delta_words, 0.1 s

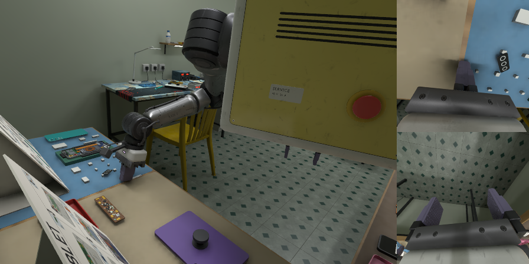R 433 402 844, 0 100 0, 92 0 -40, 94. L -196 443 683, -17 97 -17, -71 0 70, 0. Base. Camera 1310, 3 37 93, 100 -9 0

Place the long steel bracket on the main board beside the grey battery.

R right 1 near 1 L right 10 down 2 away 9 B500500500
